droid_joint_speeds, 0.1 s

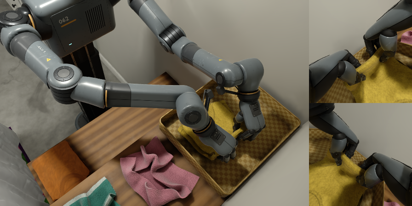R joints 91 19 -79 53 68 -49 53, 773 90 1256, 7 17 -98, 97 20 10, 4, tips 18 40 122, 25 60 125, 6 60 124, -13 56 121. L joints 59 16 -4 63 29 -78 6, 778 170 1252, 3 -17 -98, -98 21 -6, 3, tips 16 -34 124, 24 -53 125, 6 -54 126, -13 -49 122. Torso joints 865. Base. Camera 826 -260 2010, -37 33 -87, 64 77 2

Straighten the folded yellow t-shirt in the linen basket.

[0.03, 0.27, 0.03, 0.49, -0.26, -0.08, 0.31, 1.00, 0.000, 0.000, 0.000, 0.000, 0.000, 0.000, 0.000, 0.000, 0.000, 0.000, 0.000, 0.000, -0.24, 0.00, 0.11, 0.58, -0.05, -0.04, 0.05, 1.00, 0.000, 0.000, 0.000, 0.000, 0.000, 0.000, 0.000, 0.000, 0.000, 0.000, 0.000, 0.000, 0.000, 0.000, 0.000, 0.00]
